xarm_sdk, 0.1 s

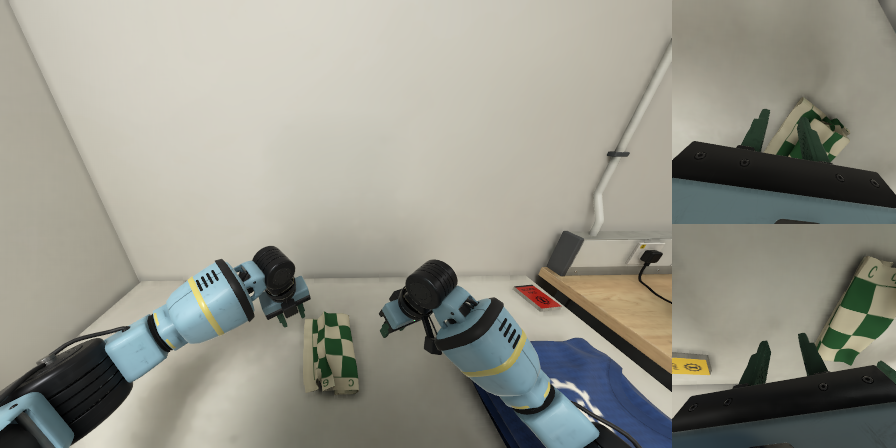R 571 -141 932, 31 17 -94, -42 91 3, 40. L 619 117 918, 24 -8 -97, 43 -88 18, 40. Base. Head 0 25. Camera 176 0 1404, 91 0 -42, 0 -100 0
right.set_servo_cartesian([571.0, -141.4, 932.4, 178.5, 20.4, -155.5])
right.set_gripper_position(308)
left.set_servo_cartesian([618.6, 116.8, 917.7, 169.6, -10.1, 28.1])
left.set_gripper_position(308)
base.move(0.0, 0.0, 0.0)
head.move(0.0, 25.1)

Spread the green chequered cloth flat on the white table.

right.set_servo_cartesian([576.5, -142.2, 934.7, 179.6, 19.3, -147.2])
left.set_servo_cartesian([621.5, 113.8, 916.7, 168.7, -6.0, 36.7])
base.move(0.0, -0.1, 0.0)
head.move(0.0, 25.2)
